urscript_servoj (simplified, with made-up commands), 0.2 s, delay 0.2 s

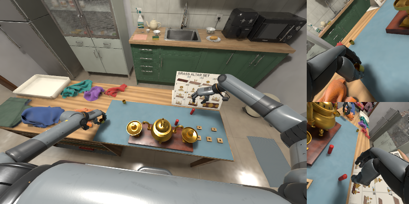R joints 44 57 -50 78 104 -60 -62, 608 -263 187, 0 0 -100, 27 96 0, 37, tips 17 20 123, 26 74 124, 6 74 125, -13 41 67. L joints -19 66 -15 105 65 -29 -13, 427 427 84, 0 0 -100, -92 39 0, 23, tips 17 -25 124, 25 -65 124, 6 -64 125, -14 -43 57. Torso joints 805. Base. Camera 124 9 771, 60 7 -80, 11 -99 0
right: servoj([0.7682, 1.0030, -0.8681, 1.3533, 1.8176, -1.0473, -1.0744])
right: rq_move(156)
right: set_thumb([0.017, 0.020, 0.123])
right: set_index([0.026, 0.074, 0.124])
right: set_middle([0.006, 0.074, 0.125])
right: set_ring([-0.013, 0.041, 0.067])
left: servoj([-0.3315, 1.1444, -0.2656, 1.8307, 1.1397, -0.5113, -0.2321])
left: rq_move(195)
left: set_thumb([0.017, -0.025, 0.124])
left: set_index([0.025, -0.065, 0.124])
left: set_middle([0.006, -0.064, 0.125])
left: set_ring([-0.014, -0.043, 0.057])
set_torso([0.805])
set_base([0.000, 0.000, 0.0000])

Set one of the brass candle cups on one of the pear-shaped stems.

right: set_middle([0.006, 0.073, 0.125])
left: servoj([-0.3449, 1.3759, -0.1720, 2.0875, 1.5078, -0.6421, -0.5851])
left: rq_move(234)
left: set_thumb([0.018, -0.039, 0.121])
left: set_index([0.025, -0.059, 0.123])
left: set_middle([0.006, -0.057, 0.122])
left: set_ring([-0.013, -0.043, 0.057])
